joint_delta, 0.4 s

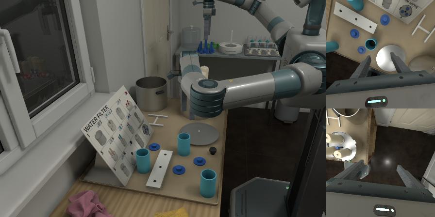R joints 130 65 -108 98 -71 106 -147, 525 -471 404, 0 0 -100, 0 -100 0, 128. L joints 90 40 -87 117 -89 92 -68, 533 170 193, 0 0 -100, 58 -82 0, 75. Torso joints 700. Base. Camera 362 1202 790, 24 -84 -48, -97 -25 -3

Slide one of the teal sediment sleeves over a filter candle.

R500500500499500500500500 L463568473497454463558500 B500500500
